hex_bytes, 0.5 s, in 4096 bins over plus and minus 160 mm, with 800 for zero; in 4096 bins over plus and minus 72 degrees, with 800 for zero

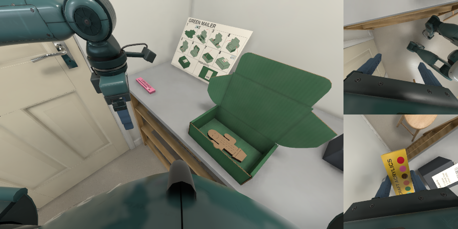R 773 293 139, 0 100 1, -96 0 -30, 49. L -124 250 249, 0 100 0, 30 0 -95, 100. Base. Head 3 47. Camera 435, 0 73 68, 100 0 0

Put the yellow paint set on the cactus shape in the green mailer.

8008008008008008009238008008008008008001658087FE636800800
